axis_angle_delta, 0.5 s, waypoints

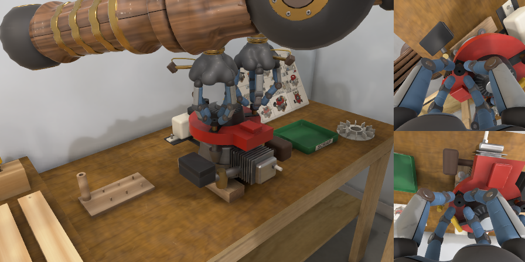R 582 -94 993, 0 0 -100, 49 87 0, 34, tips 0 -27 179, 27 0 179, 0 27 179, -27 0 179. L 555 68 992, 0 0 -100, 96 27 0, 35, tips 0 28 179, 27 0 178, 0 -27 178, -27 0 179. Base. Camera -173 508 1373, 79 -41 -45, -48 -88 -4

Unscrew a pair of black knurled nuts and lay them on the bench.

right position: 0.0 0.0 -1.0; rotation: 0.00 0.00 -1.00 48.0; gripper: 2.9; thumb: 0.0 0.5 0.0; index: -0.4 0.0 0.0; middle: 0.0 -0.4 0.0; ring: 0.5 0.0 0.0
left position: 0.0 0.0 -0.9; rotation: 0.00 0.00 -1.00 47.5; gripper: 2.9; thumb: 0.0 -0.5 0.0; index: -0.4 0.0 0.0; middle: 0.0 0.4 0.0; ring: 0.5 0.0 0.0
base: 0.0 0.0 0.0
